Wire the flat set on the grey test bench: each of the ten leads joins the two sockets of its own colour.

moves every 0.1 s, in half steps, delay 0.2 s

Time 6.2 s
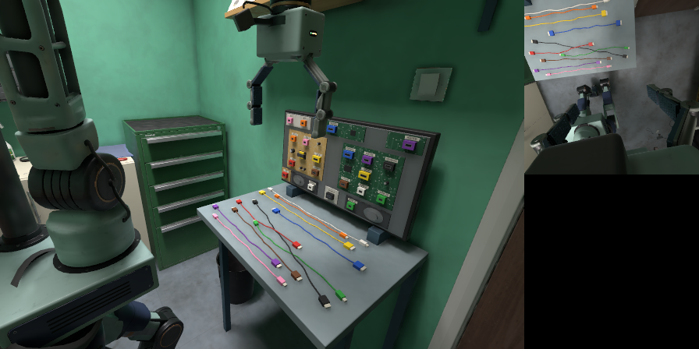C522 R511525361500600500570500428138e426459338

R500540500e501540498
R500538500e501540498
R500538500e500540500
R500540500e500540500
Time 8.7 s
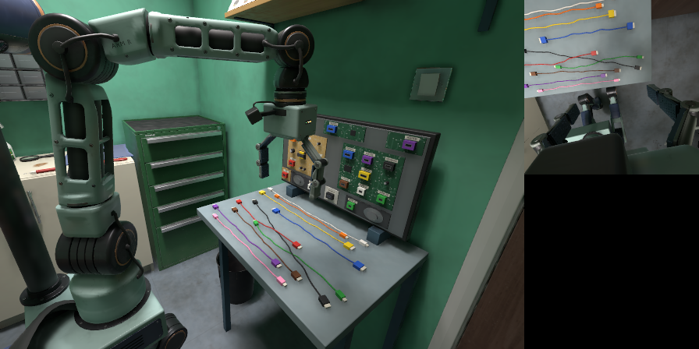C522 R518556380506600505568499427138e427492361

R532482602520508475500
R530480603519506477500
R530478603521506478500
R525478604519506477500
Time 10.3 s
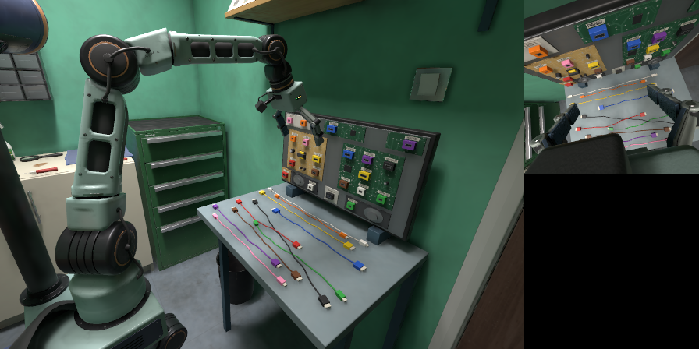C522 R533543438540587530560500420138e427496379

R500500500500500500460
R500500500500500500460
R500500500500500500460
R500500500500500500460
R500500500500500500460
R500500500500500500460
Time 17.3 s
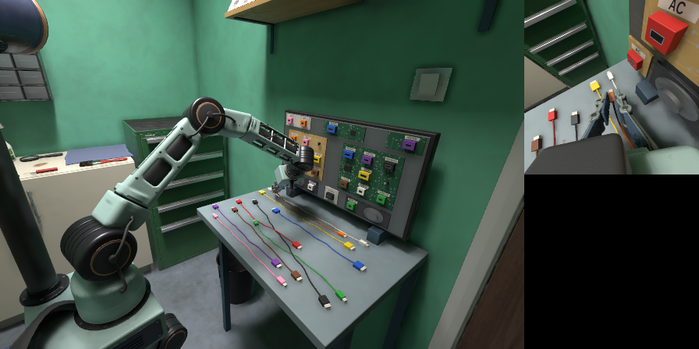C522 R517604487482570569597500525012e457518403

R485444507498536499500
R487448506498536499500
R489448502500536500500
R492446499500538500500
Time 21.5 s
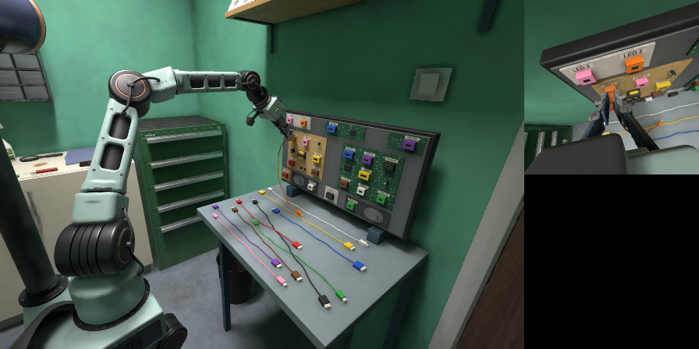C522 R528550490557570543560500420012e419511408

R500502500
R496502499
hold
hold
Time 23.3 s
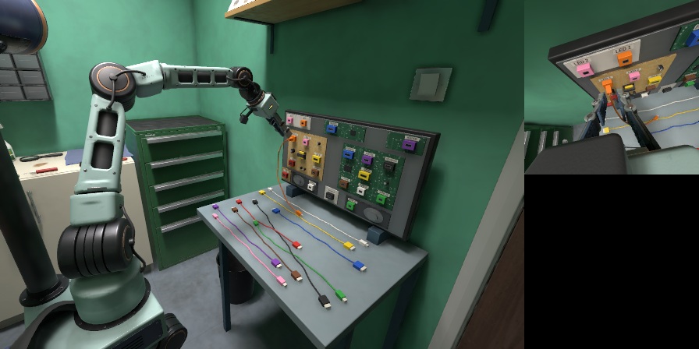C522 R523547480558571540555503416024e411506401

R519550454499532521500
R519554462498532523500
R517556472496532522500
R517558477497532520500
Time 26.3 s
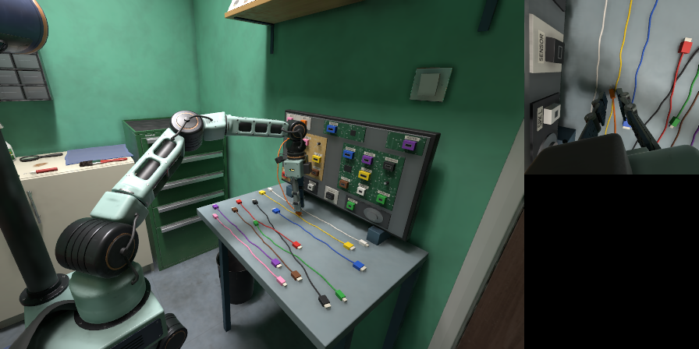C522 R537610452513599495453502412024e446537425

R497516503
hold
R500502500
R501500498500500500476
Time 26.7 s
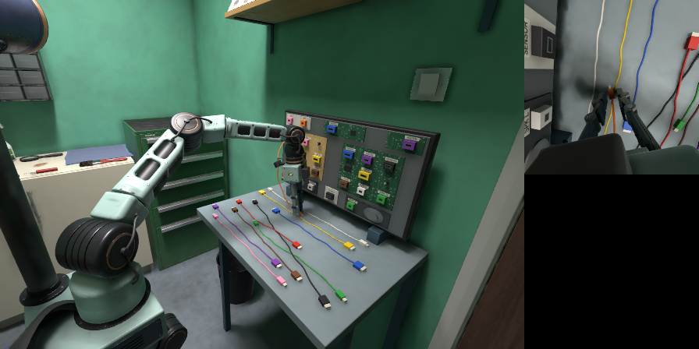C522 R537613452513599495453502412024e445538426

R500500500
hold
hold
hold
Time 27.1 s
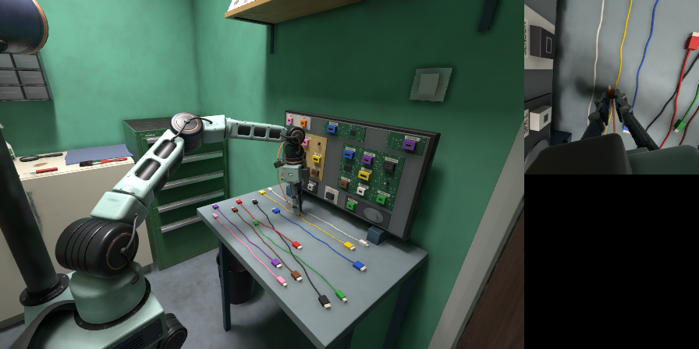C522 R537613452513599495453502412010e445538426

hold
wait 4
R494476493496496499500
R489454489491492496500
R485440488483486494500
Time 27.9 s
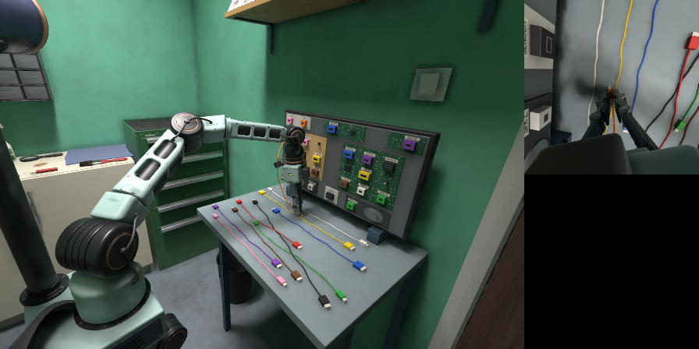C522 R536612451514599494454501411010e444537426

R485440488478480492500e468494505
R485440488476476491500
R485446488474476490500
R487448489474476490500
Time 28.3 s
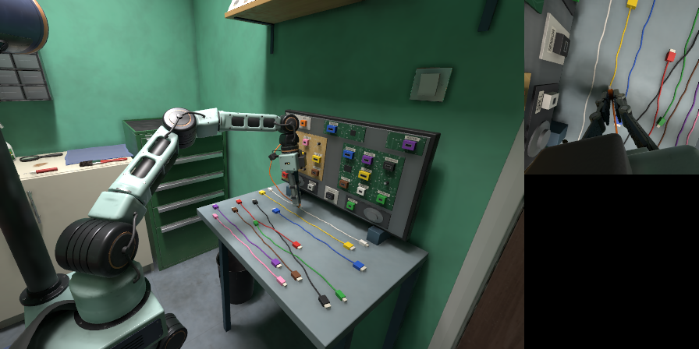C522 R533600449520597484465492407010e438534426

R486450491474478490500
R488452493474478490500
R489454496474478490500
R489454496472478489500
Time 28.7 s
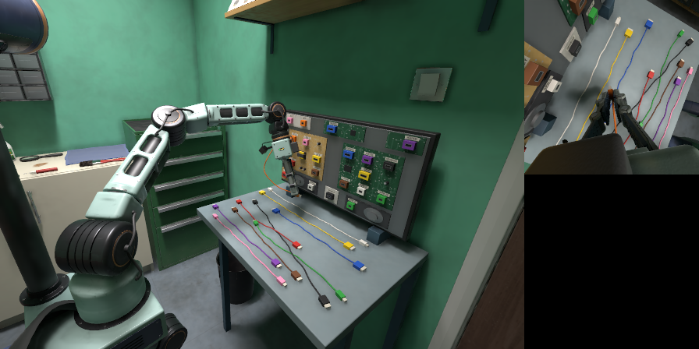C522 R530588447531590470480476405010e430533427

R489454496472478489500
R488456498471478491500e465510508
R490456498473480492500e465514508
R488458504474480490500e463512507
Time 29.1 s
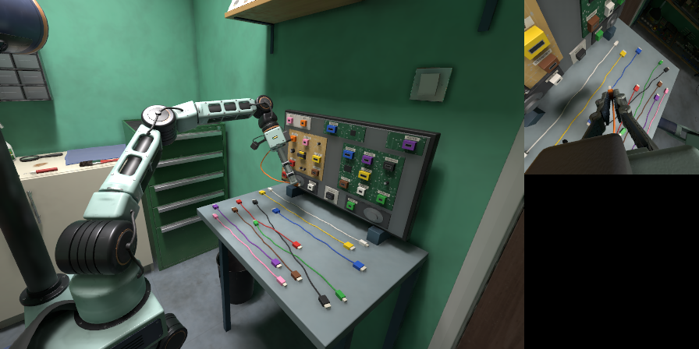C522 R528578446544580459494457410010e423534428

R487456506472480489500
R490458509472480489500
R493460512472480489500
R494462517472480489500
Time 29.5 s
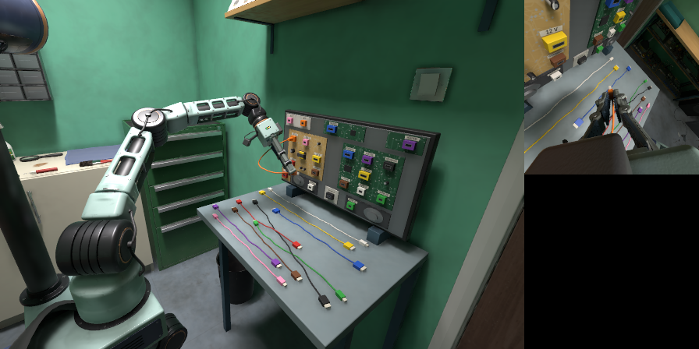C522 R525569447556567452504440420010e415536429

R492462521472480489500
R495464526472480489500
R495466530470480489500
R497468531470482489500
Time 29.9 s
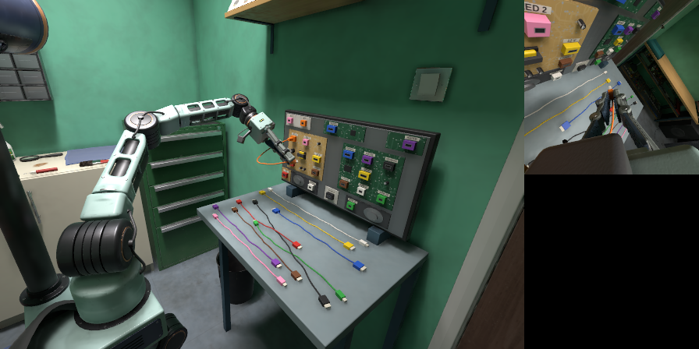C522 R524560451568552449509424436010e409539430

R497470535472482489500
R501472537472482489500
R501472537470482489500
R502472541470482489500
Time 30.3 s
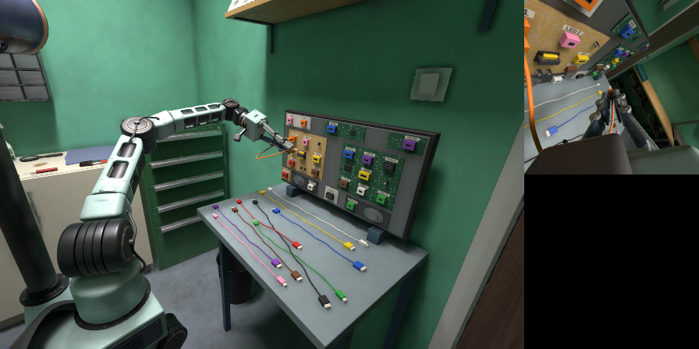C522 R523553458579535449511411456010e406544432

R503472542472482489500
R507470543472482489500
R507468543470482489500
R509468544473484488500
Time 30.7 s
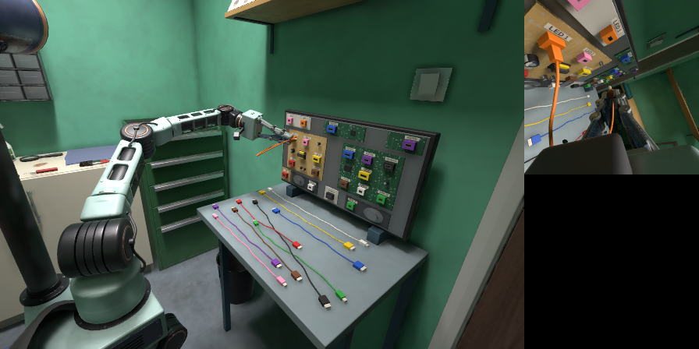C522 R524547467588517455508403478010e404549434

R512468543476486489500
R514474537483490494500
R512482530491494496500
R508492518
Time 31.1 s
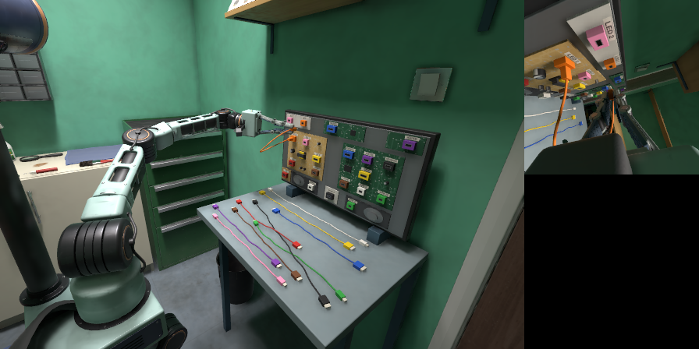C522 R526540476593502463501400498010e406552436

R504498506
hold
hold
hold
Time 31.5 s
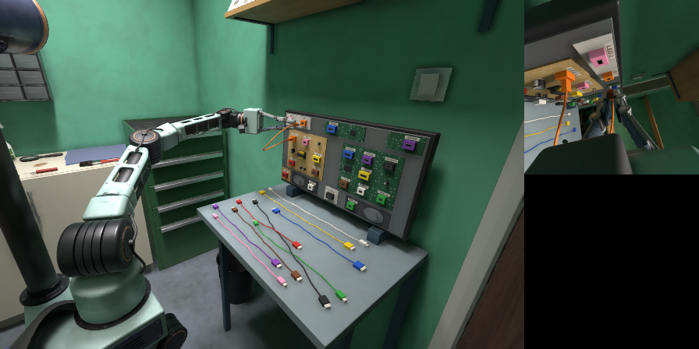C522 R527538480593500464500400500010e409552436

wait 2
R505498504
R512498509
R515498510
R514498509498498499500
R514500509
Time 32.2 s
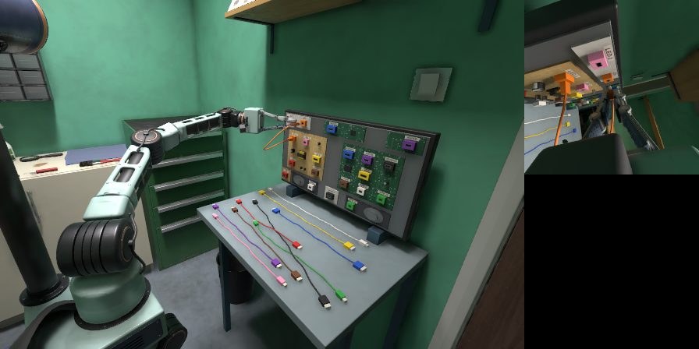C522 R529538481593500464500400500010e412553437

R511500511
R509502505
R505500504
hold
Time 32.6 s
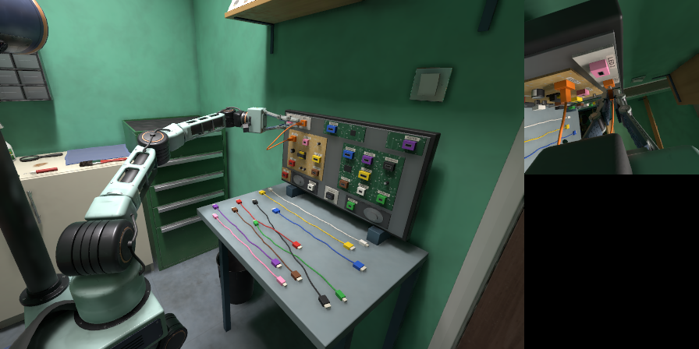C522 R531538482593500464500400501010e415553437

hold
R509500505
R514500509
R518500513
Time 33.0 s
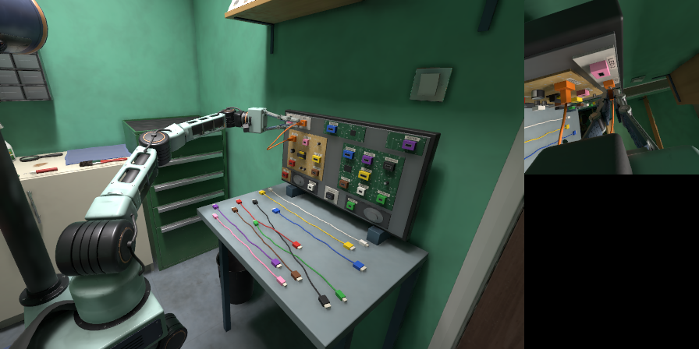C522 R531538482593500464500400501010e416553437

R524500515
R526500516
R524500515
hold
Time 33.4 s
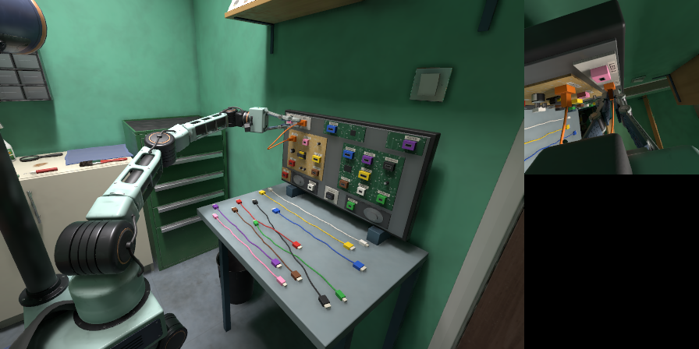C522 R532538483593500463500400501010e421554437

R522500515
R515500510
R507500505
R502500501e470500499
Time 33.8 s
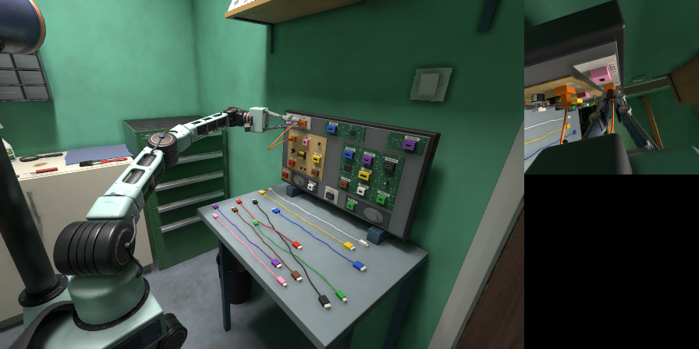C522 R532538483593500463500400501010e421554437

R497500497
R497500497
hold
hold
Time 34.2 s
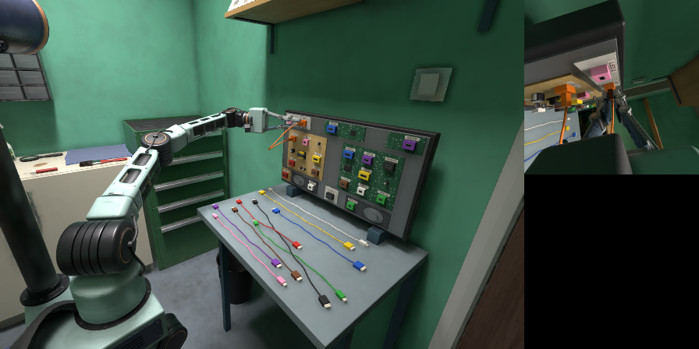C522 R532538483594499465500400501010e416554437

R498500499500500500512
R500500500
hold
hold
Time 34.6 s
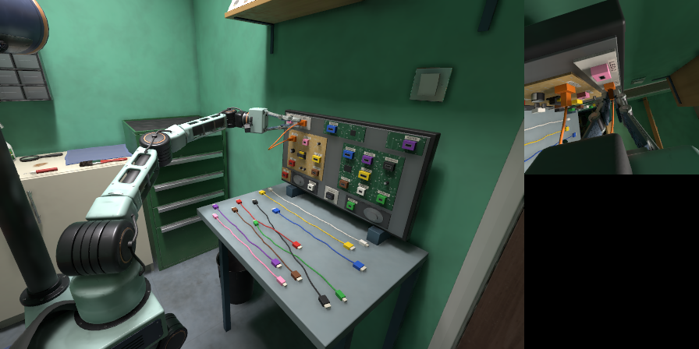C522 R532538483594499466500400501021e416554437

hold
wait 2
R471500504
R440500507
R413498510
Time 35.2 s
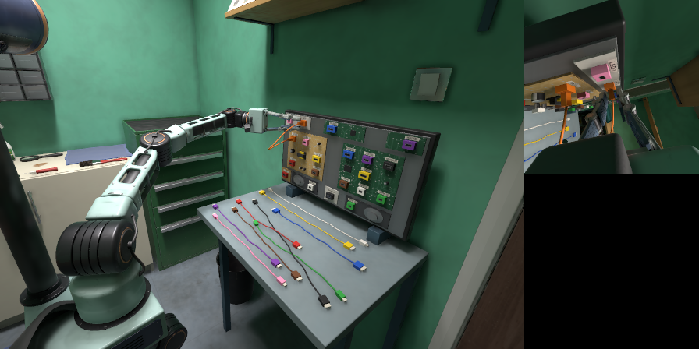C522 R530538483594500465500400501022e414554437

R406496501502502501513
R412484471509506499500
R426474440516508497500
R443474419524512498500e428474469
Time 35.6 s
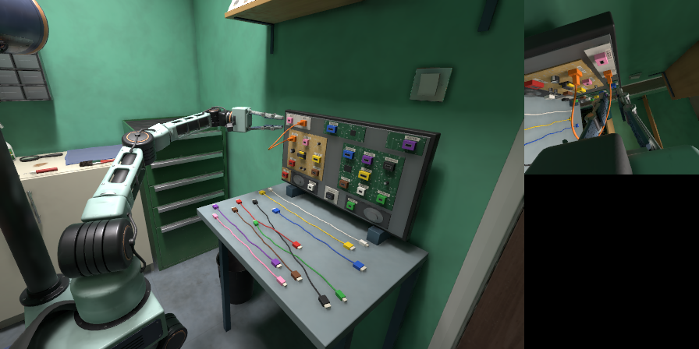C522 R511536482593500464500400498031e399552434

R455480408530516499500e441476469
R477490404532518499500e458478476
R492500403533520497500e470480478
R509510407533520497500e484484485
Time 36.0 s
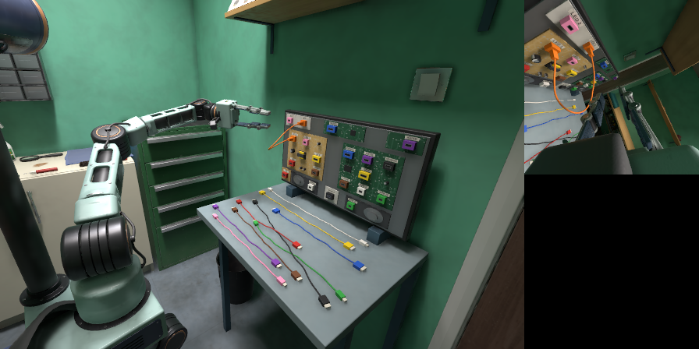C522 R501532463590507456497403478035e384546427

R520518413533520497500
R530522420531520497500
R536528426531520497500
R541532432532518495500
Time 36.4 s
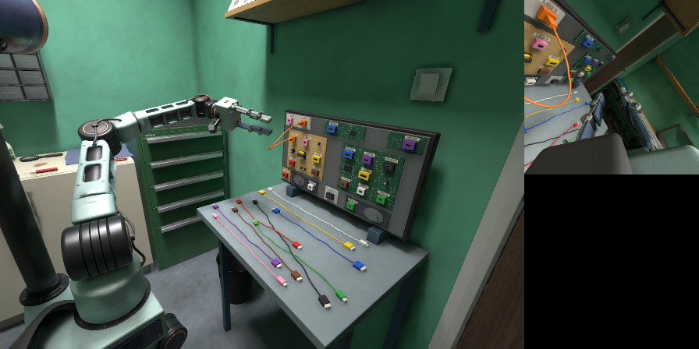C522 R505536444583517447490411455035e382543424

R545536438532518495500
R545538442530520494500
R548538446530520494500
R551542449530520494500
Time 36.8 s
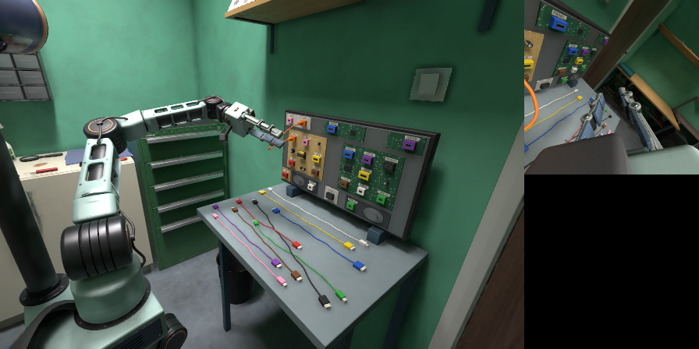C522 R514543430576527441479424438035e388542426

R553544451530520494500
R551544455530520494500e550502515
R553544456530520494500e555502514
R555546457530520494500e557502513
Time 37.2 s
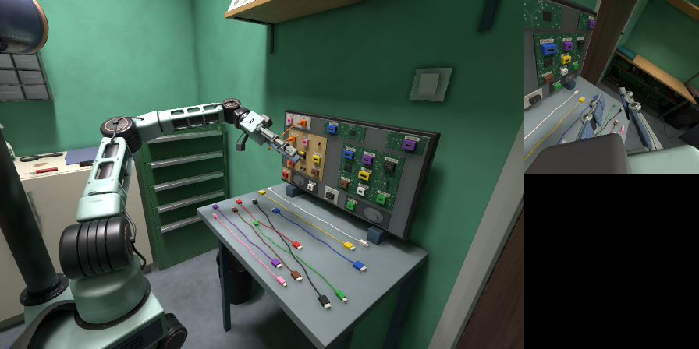C522 R526553419568538437465442427035e398542430

R555550457528520493500
R556552459528520493500
R557554462528522493500
R557556462529522492500
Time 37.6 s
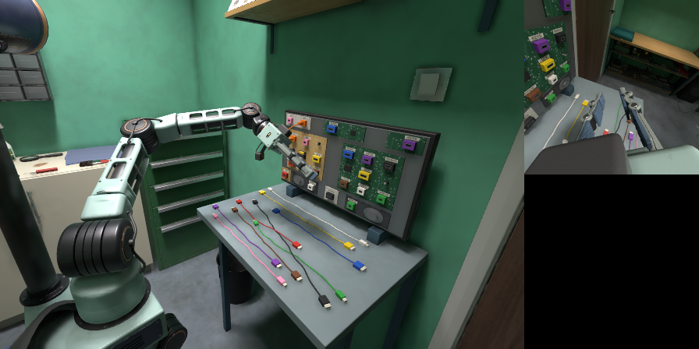C522 R538564410560549436450460423035e412543433

R558558460529522492500
R558560460528522493500
R560566461526522493500
R562570461525522490500
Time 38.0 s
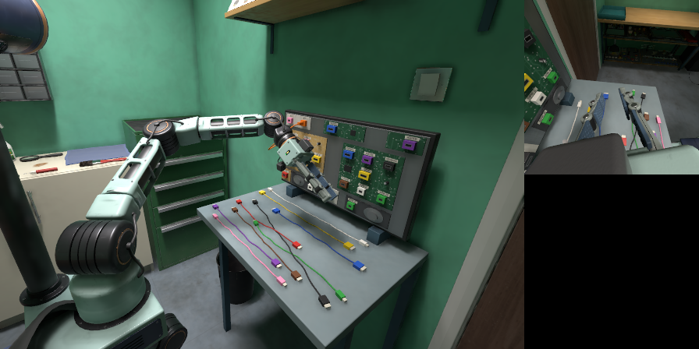C522 R551576401551559438435480427035e428544433

R560574459524522492500
R556574459524520494500
R549568465520516493500e559522490
R533554474512510496500e538522495
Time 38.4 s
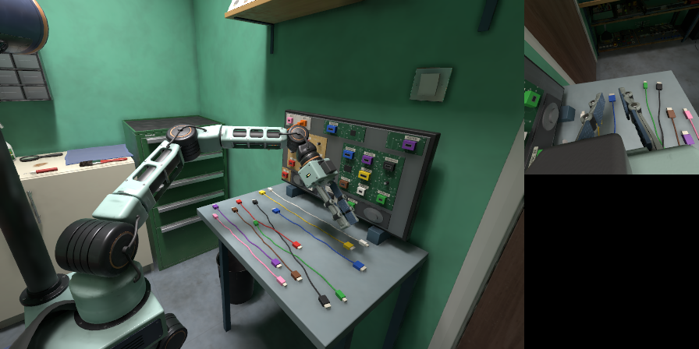C522 R564592392544567441422496437035e445548431

R520540480
R509520488
hold
hold
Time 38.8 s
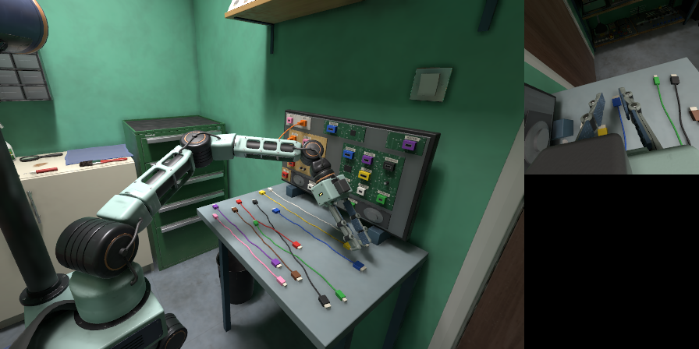C522 R569601387543570443420501441035e451552430

hold
hold
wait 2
Re500486494
Re501458481
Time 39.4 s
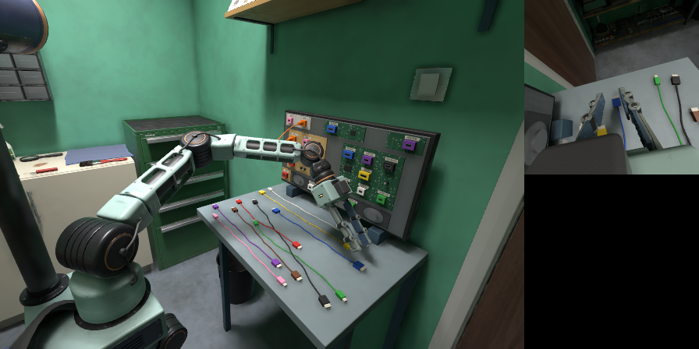C522 R569601387543570443420501440035e451551430

Re504442472
Re506440466
Re510442463
Re510444461
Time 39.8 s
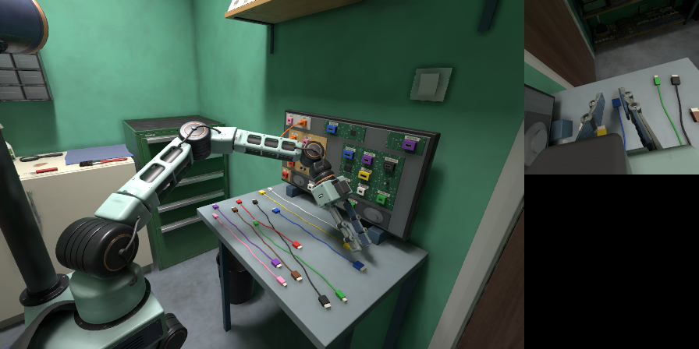C522 R569601387543570443420501440035e452541425

Re514448458
Re516454457
Re517458455
Re519460454
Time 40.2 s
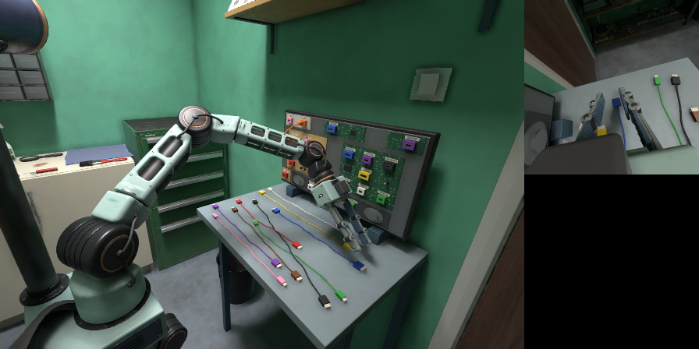C522 R569601387543570443420501440035e455530416

Re522464453
Re523468451
Re523472449
Re525476450
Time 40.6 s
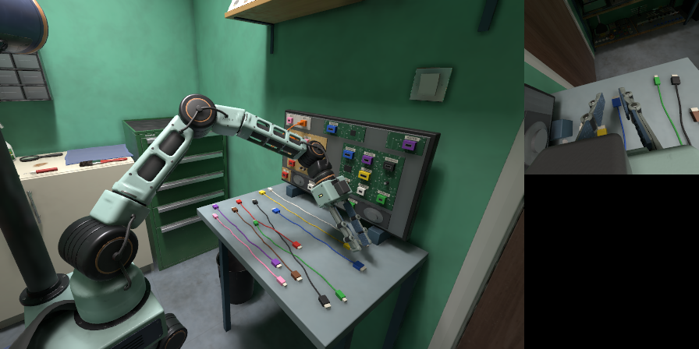C522 R569601387543570443420501440035e459522406

R502500501e523482457
Re514490475
hold
R498500499500500500500
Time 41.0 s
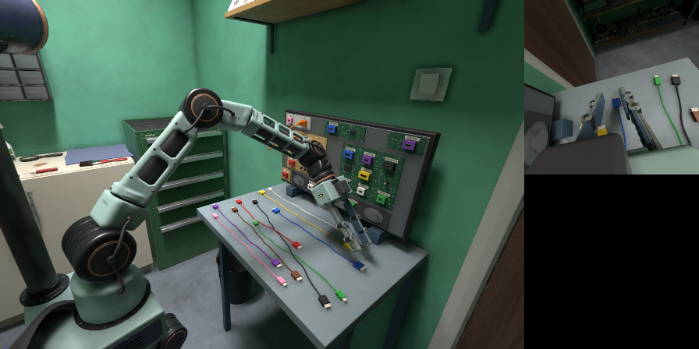C522 R569601387543570443420501440035e464518397

hold
R500500500
R500512500
R498532495
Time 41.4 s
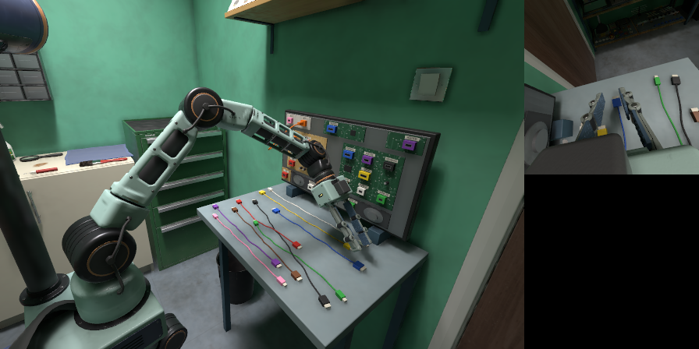C522 R569601387543570443420501440035e464518397

R498548495
R499552497
R498546499
R498536499
